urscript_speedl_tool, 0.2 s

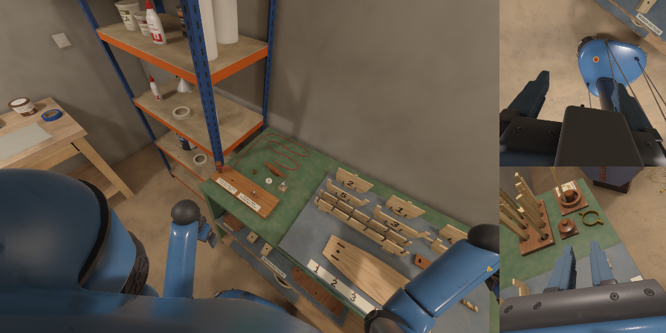R 661 569 -2, 50 57 -64, -79 1 -61, 24. L -182 731 244, 0 100 0, 94 0 -34, 94. Base. Head 20 51. Camera 1712, 0 77 63, 100 0 0

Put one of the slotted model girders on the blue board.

speedl(in_tool([0.000, 0.000, 0.000, 0.00, 0.00, 0.00]), a=5) # right
rq_move(190) # right
speedl(in_tool([0.000, 0.000, 0.000, 0.00, 0.00, 0.00]), a=5) # left
rq_move(0) # left
set_base([0.134, 0.245, 0.26])
set_head([0.00, 0.00])
